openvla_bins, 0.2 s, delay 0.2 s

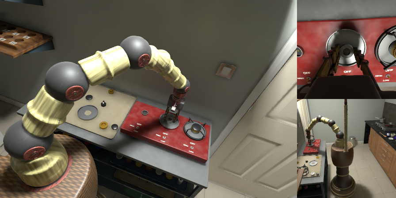R 141 126 1096, -14 72 68, 94 32 -14, 42. Base. Camera 912, 14 -72 -68

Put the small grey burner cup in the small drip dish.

128 129 129 128 128 128 106 128 128 128
